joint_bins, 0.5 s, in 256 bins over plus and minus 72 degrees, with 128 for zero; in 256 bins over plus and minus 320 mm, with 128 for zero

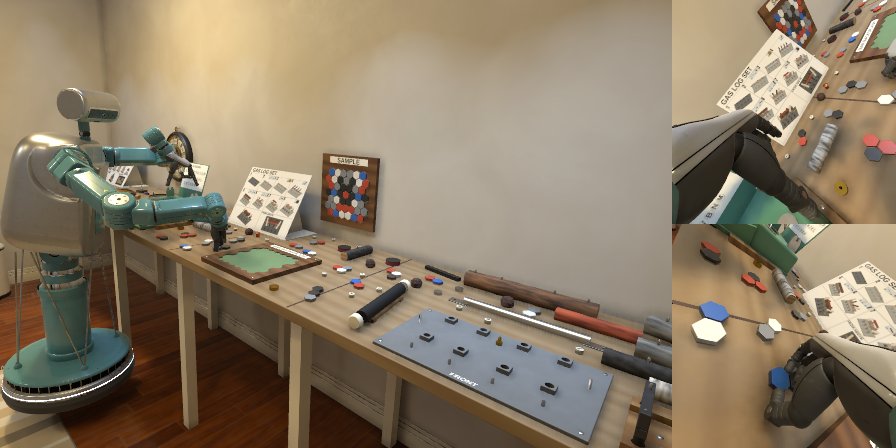R joints 64 52 -43 70 99 -77 -66, 579 -350 -1, 1 4 -100, 35 94 4, 16, tips 18 25 107, 18 67 108, 6 44 69. L joints 103 11 -68 115 59 -115 90, 473 0 204, 0 0 -100, -100 0 0, 72, tips 15 12 123, 16 -106 124, 6 -44 75. Torso joints 179. Base. Camera 414 -1819 446, 39 89 -22, 92 -39 5

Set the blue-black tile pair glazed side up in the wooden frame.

134 131 130 132 128 122 137 2 128 128 128 128 128 128 128 128 126 128 128 128 128 128 128 128 190 128 128 128 128 128 128 128 128 128 128 128 128 128
